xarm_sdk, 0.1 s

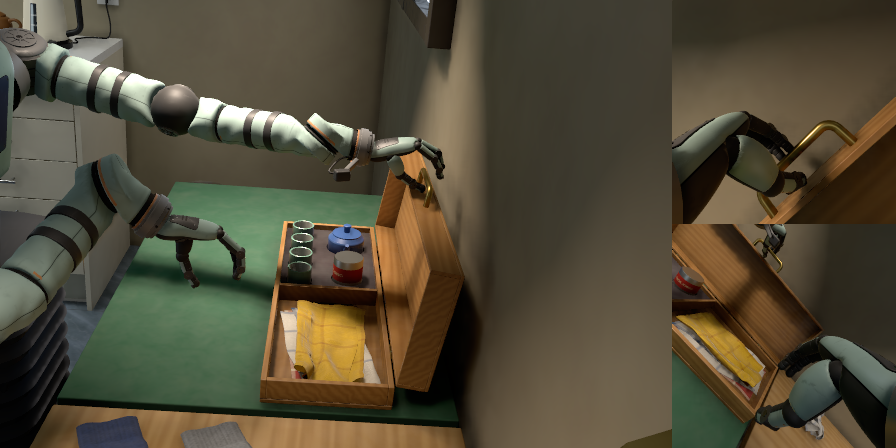R 495 -166 964, 30 3 -95, 95 8 30, 50, tips 12 8 105, 18 71 106, 3 71 105. L 831 84 1047, 71 0 -71, -71 0 -71, 26, tips 13 -20 105, 18 -58 106, 3 -58 105. Base. Camera 630 -1145 1483, 3 92 -40, 100 0 8
right.set_servo_cartesian([495.3, -166.1, 963.9, 162.3, 0.0, 94.9])
right.set_gripper_position(526)
right.move_thumb(12.4, 8.1, 104.6)
right.move_index(18.0, 70.5, 105.6)
right.move_middle(3.4, 70.7, 105.2)
left.set_servo_cartesian([831.4, 83.8, 1046.9, -134.9, 0.0, -90.0])
left.set_gripper_position(269)
left.move_thumb(12.7, -20.3, 104.7)
left.move_index(18.0, -58.5, 105.6)
left.move_middle(3.3, -58.3, 105.3)
base.move(0.0, 0.0, 0.0)

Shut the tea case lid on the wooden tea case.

right.set_servo_cartesian([495.3, -165.9, 964.0, 162.3, 0.0, 94.9])
right.set_gripper_position(530)
right.move_thumb(12.5, 7.9, 104.5)
right.move_index(17.9, 71.0, 105.5)
right.move_middle(3.4, 70.9, 105.2)
left.set_servo_cartesian([832.5, 83.7, 1045.3, -134.9, 0.0, -90.0])
left.set_gripper_position(271)
left.move_thumb(12.2, -20.2, 104.5)
left.move_index(18.0, -58.4, 105.6)
left.move_middle(3.3, -58.4, 105.7)
